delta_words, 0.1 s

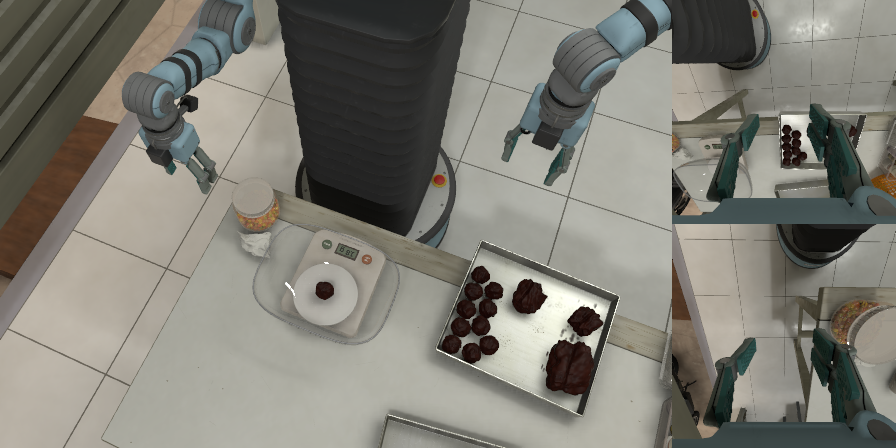R -317 952 556, 0 100 -2, 92 -1 -39, 71. L 277 825 492, -4 100 -2, 89 3 -45, 63. Camera 1860, -4 90 42, 100 4 0

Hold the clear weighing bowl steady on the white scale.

R right 9 up 14 near 21 tipnear 1 ccw 1 close 35 L left 7 down 9 near 8 tipnear 3 cw 5 tipleft 4 close 15
